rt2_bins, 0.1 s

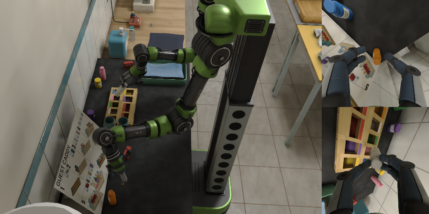R 474 -107 146, 62 17 -77, 68 37 63, 16, tips 0 -16 145, 12 17 146, -12 16 146. L 432 478 147, 0 0 -100, -71 71 0, 43, tips 0 30 146, 12 -29 147, -12 -30 147. Base. Camera 234 1195 1416, 2 -67 -74, -100 -5 2

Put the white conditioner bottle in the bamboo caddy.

0 129 132 128 121 128 140 253 128 128 128 128 128 128 128 128 128 128 128 128 128 128 128 169 128 128 128 128 128 128 128 128 128 128 128 128
